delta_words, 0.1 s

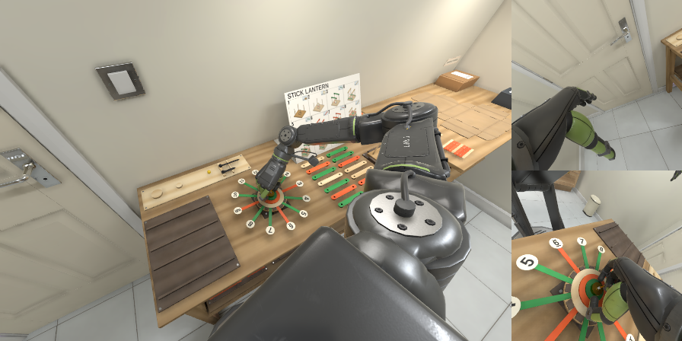R 54 574 398, -1 100 0, -66 -1 -75, 19, tips 17 23 106, 17 71 108, 6 43 74, -10 40 66, -21 39 60. L -571 263 -174, 0 100 0, 66 0 -75, 96, tips 15 12 123, 21 -106 124, 4 -106 125, -13 -107 122, -28 -104 102. Base. Head -41 48. Camera 607, 0 74 67, 100 0 0

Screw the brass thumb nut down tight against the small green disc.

R right 0 tipaway 0 close 7t501505500i501495500m500500499r500500499l500500500 L right 0 tipaway 0 B500500500
